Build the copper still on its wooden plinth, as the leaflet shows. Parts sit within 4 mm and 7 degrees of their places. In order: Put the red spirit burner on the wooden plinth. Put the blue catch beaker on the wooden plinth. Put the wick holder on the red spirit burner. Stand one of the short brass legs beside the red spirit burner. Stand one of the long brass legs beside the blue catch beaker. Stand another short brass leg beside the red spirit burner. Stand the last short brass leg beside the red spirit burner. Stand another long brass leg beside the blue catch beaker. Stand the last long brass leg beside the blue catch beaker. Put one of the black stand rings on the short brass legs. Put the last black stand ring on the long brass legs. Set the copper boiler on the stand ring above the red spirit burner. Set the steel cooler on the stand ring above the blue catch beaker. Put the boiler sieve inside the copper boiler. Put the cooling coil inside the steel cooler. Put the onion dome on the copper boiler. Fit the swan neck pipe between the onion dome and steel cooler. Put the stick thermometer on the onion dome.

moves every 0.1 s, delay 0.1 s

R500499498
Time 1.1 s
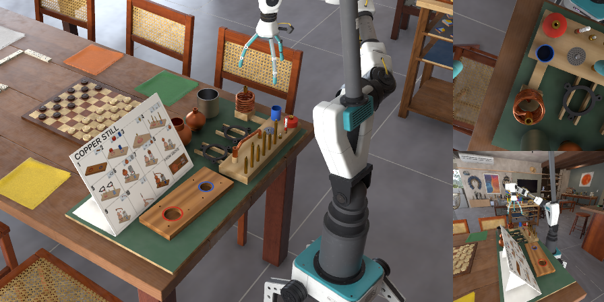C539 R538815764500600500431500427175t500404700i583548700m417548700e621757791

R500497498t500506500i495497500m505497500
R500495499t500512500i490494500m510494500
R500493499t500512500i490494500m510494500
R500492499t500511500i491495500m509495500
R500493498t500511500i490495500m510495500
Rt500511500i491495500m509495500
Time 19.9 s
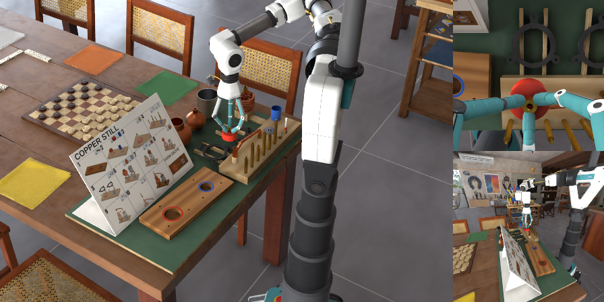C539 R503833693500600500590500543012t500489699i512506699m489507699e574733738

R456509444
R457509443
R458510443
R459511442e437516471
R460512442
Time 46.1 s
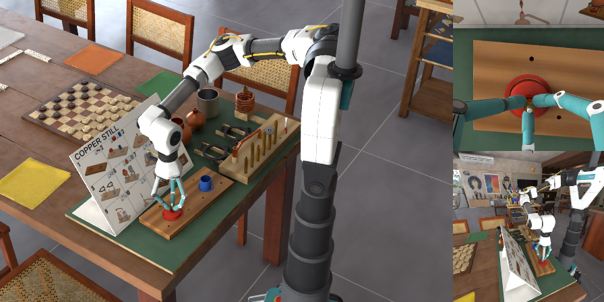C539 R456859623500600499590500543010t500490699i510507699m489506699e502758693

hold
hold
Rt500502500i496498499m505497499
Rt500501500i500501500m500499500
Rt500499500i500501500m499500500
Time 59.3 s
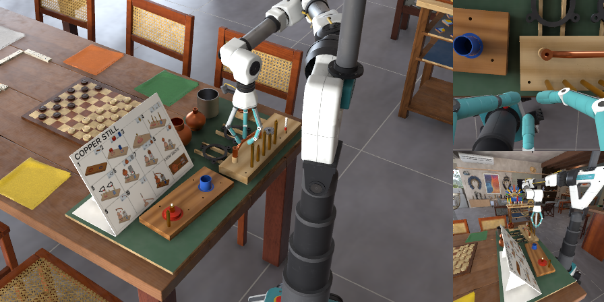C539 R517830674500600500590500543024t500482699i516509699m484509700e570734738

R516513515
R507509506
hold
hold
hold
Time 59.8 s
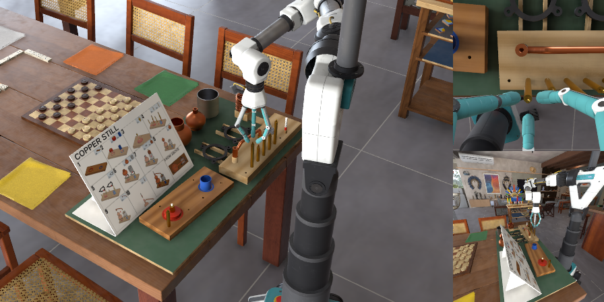C539 R523834680500600500590500543024t500482699i516509699m484509700e583733738

hold
hold
R500499498
R500498498
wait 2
R500505498
R500512498
R500525498
R500534498
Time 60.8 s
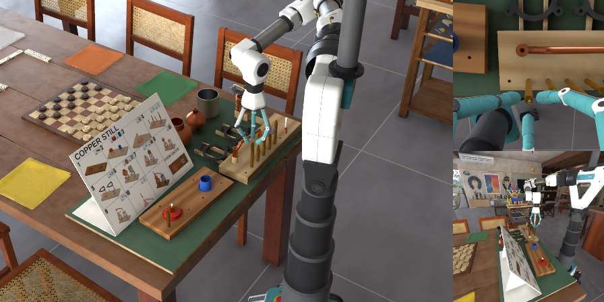C539 R523835679500600500590500543024t500482699i516509699m484509700e582733738

R501539498
R501538498e488510499
R501531499
R501523499t500502500i498499500m503499500
R501514499t500504500i496498500m505498500
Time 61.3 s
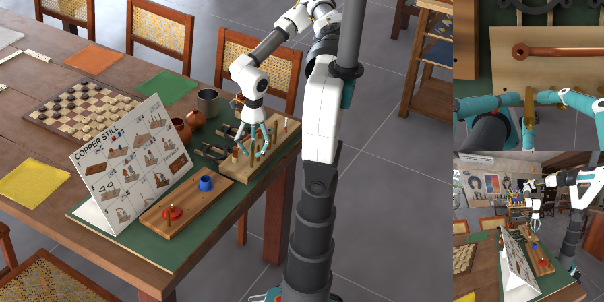C539 R523850679501600500590500543024t500482699i516509699m484509700e576738737

Rt500504500i496498500m504497500
Rt500504500i496498500m504497500
Rt500504500i496498500m504497500
Rt500504500i496498500m505498500
R500499499t500504500i496498500m501500500
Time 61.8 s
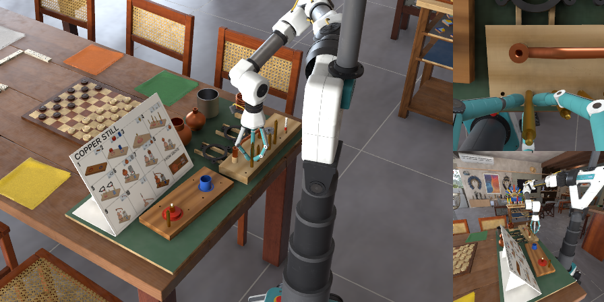C539 R523854679500600500590500543013t500487699i511506699m489506700e575739737

Rt500501500i497499499m503498499
Rt500505498i492496497m509495497
R501496498t500504498i494496497m508495497
R501489498m508496497
R496479494m507497497
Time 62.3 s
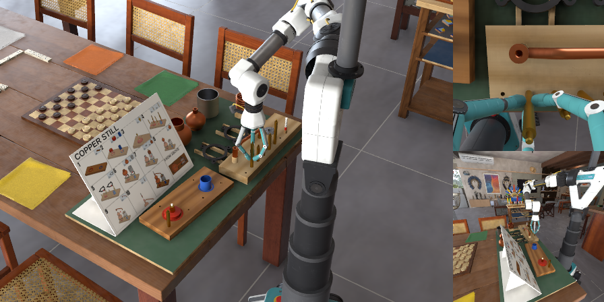C539 R523854679500600500590500543008t500490699i509505700m491505700e575739737

R487470487
R475467476i493497497
R463471465i492496497m507496497
R454478457t500505498i491496497m508495497e437509490
R450485453t500506498m509495496
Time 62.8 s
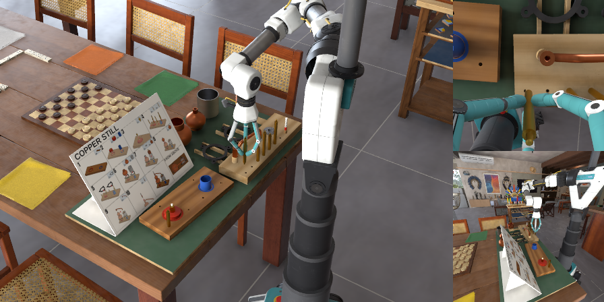C539 R516844674500600500590500543008t500490699i509505699m491505700e568739737

R448489451
R448493451
R449497451
R449502451e438512466
R455510456
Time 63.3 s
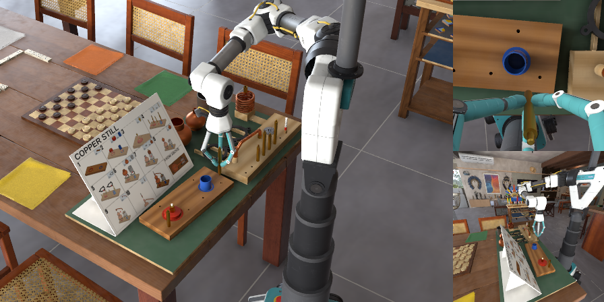C539 R495840655501600500590499543008t500490699i509505699m491505699e538745728

R465522466
R478529478
R490530489
R498523496
hold
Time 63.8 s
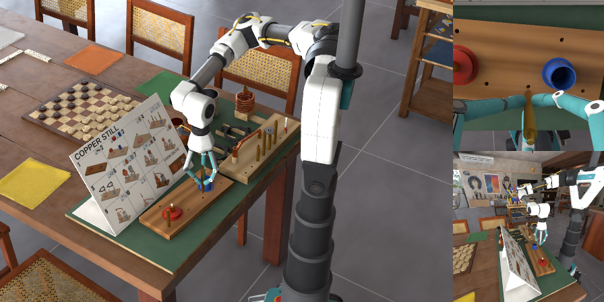C539 R481850642501600500590499543008t500490699i509505699m491505699e521751716

R501505499
hold
hold
hold
R500501498501500500500
R500503498502500500500
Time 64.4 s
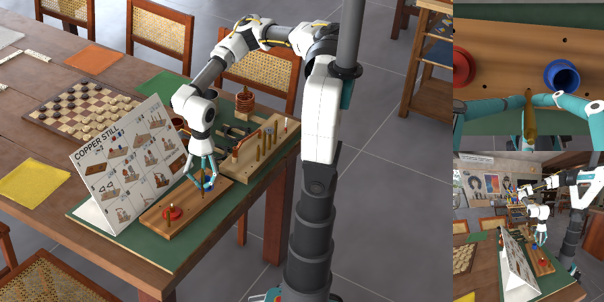C539 R480852642500600500590500543008t500490699i509505699m491505699e522753716

R500506498502500499500
R501508499
R501508499
R501508499
hold
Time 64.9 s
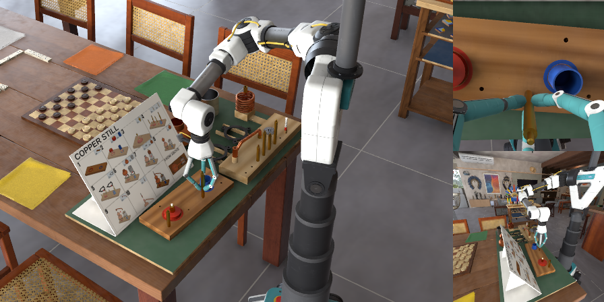C539 R480855642501600501590498543008t500490699i509505699m491505699e520755714

R501503499
hold
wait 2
Rt500503499i495498498m505498498
Rt500501500i500500501m500500501
Rt500499500i501500500m499500500
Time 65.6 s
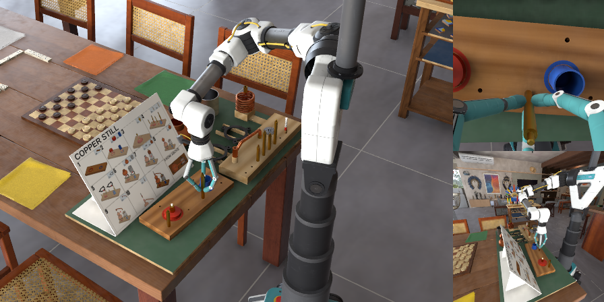C539 R480857642501600501590498543008t500490699i509505699m491505699e521755714

Rt500498500i501501500m499501500
Rt500497500i502501499m498501499
Rt500497500i502501500
Rt500495500i505503500m495503500
hold
Rt500497500
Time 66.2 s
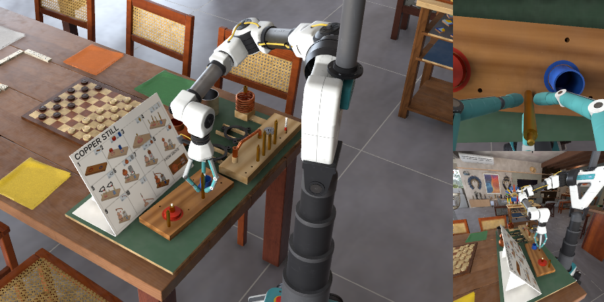C539 R481857642501600501590498543017t500485699i513507700m487507699e521755714

hold
R501495498
R500488499
R500474499
R500458499
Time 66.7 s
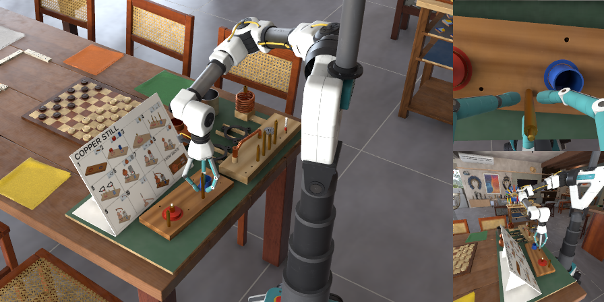C539 R481855642501600501590498543024t500482699i516509700m484509700e521755714

R501446499
R502440500e502471511
R510446507e510471516
R521456519
R534469532
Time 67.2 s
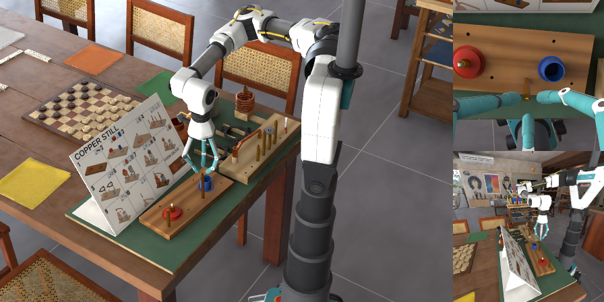C539 R482834643501600501590499543024t500482699i516509700m484509700e521745718

R543480540500500500500
R547488544
R549493545
R550496546
R550498546500500500500
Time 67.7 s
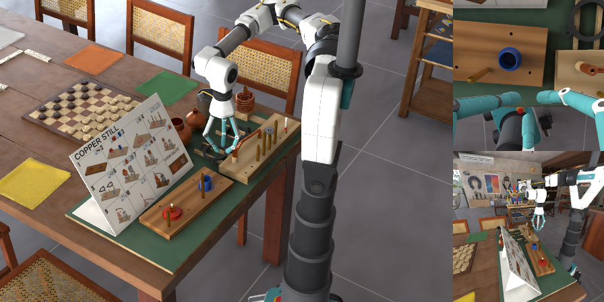C539 R499827660500600501590499543024t500482699i516509700m484509700e543738731

R550500545
R549501545
R548505544
R546509543500500500500
R539513535
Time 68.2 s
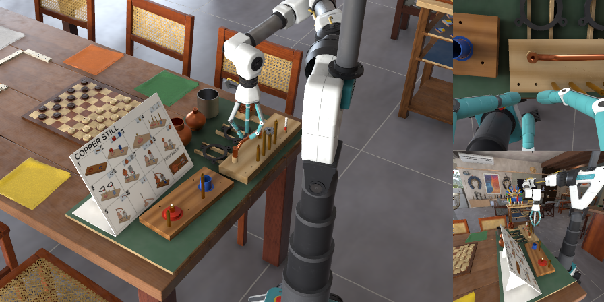C539 R520828680500600501590500543024t500482699i516509700m484509700e577733738

R527516523
R514514512
R505509505
hold
hold
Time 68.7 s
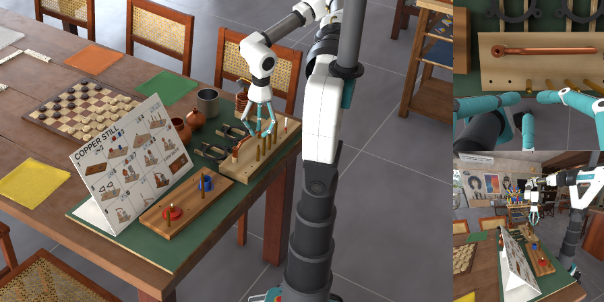C539 R528834688500600500590500543024t500482699i516509700m484509700e594729737

R501499498
hold
R500500498
R501506498
R501514498
R501526499499500500500
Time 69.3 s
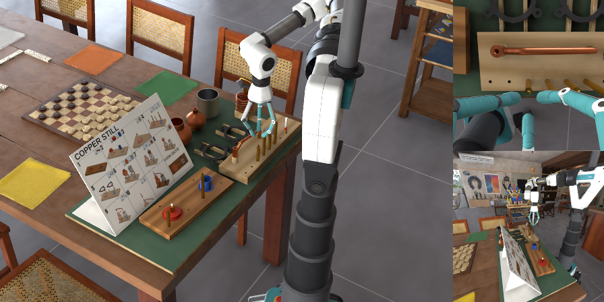C539 R528834688500600501590500543024t500482699i516509700m484509700e594729737

R500537499
R501543499
R501543498
R501535498e485509501
R501526498t500502501i497499500m503499500
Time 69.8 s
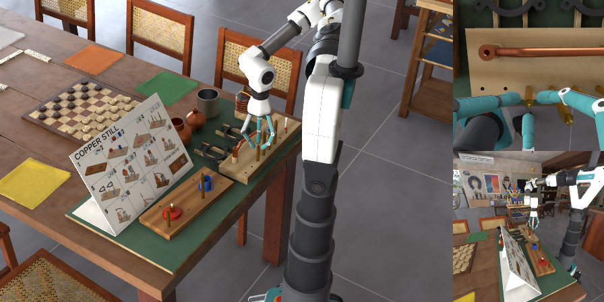C539 R528849688500600500590500543024t500482699i516509700m484509700e588734737

R500515498t500504501i495497500m505498500
Rt500504500m505497500
R501502499t500506500i495497500m504497500
Rt500506500i495497500m504497500
Rt500505500i495497500m505497500
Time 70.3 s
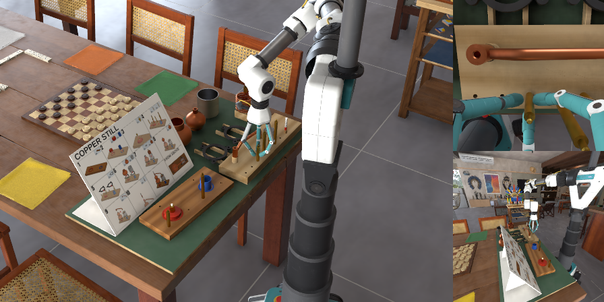C539 R528856688500600500590500543013t500487700i511506700m489506700e584736737

Rt500502499i498499499m503499499
Rt500506497i493496496m508496496
Rt500508497i490494495m510495495
R501496498t500507498
R501489498
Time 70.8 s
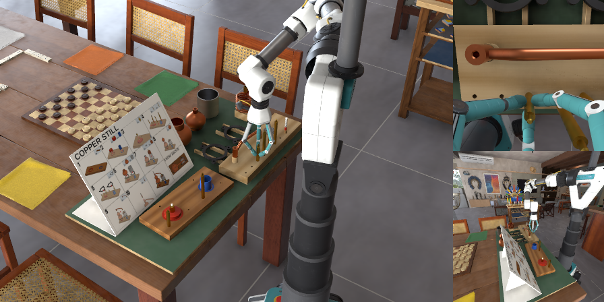C539 R528856688500600500590500543008t500491699i509505699m491505699e585736737

R498478496i490495497
R492466493
R481460486
R468461477
R456468469
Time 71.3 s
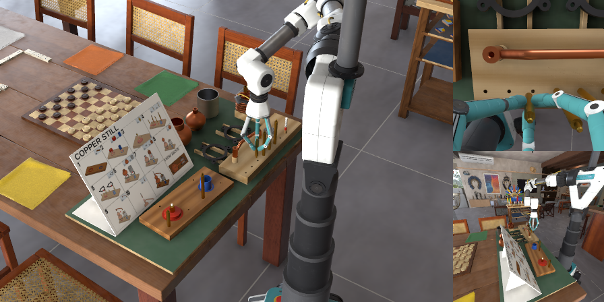C539 R526847686500600500590500543008t500491699i509505700m491505699e586734737

R448477463
R445484461e429511492
R444489459e427510488
R444493459
R444495459
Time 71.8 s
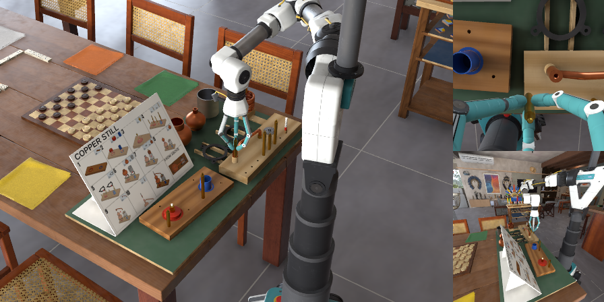C539 R508838674500600500590500543008t500491699i509505700m491505699e560738736

R444497460
R445498460
R444500459
R445501459
R444503459e447508463
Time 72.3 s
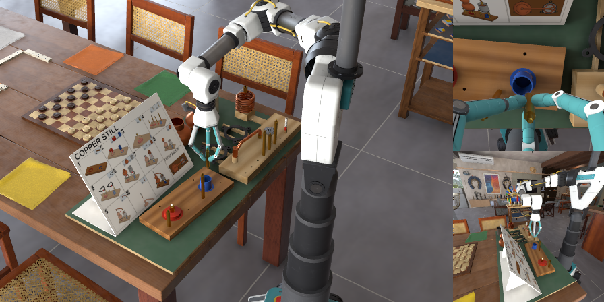C539 R482837657501600500590500543008t500491699i509505700m491505699e532743726

R444505460
R445508460
R446513461i490496496m509495497
R450520463
R456530468
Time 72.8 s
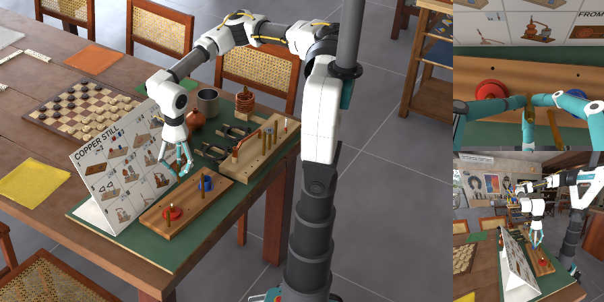C539 R458840641501600500590499543008t500491699i509505700m491505699e511747709

R467534475
R480532485
R491522493
R498512497
hold
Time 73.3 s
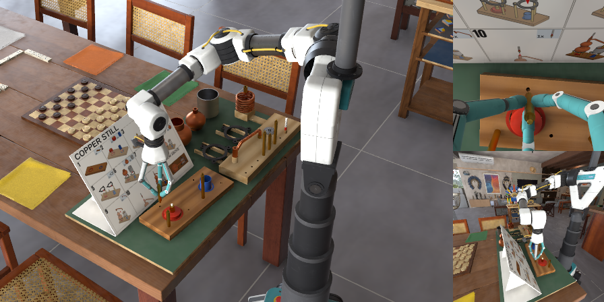C539 R445852632501600500590499543008t500491699i509506700m490505700e502754695

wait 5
R501498499
hold
hold
R500501499501500500500
R500504499501500499500
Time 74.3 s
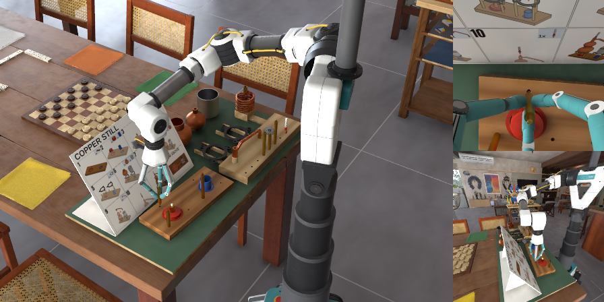C539 R445854632500600500590500543008t500491699i509506700m490505700e502755695

R500507499
R500508499
R500509499
R501508498
R501506498
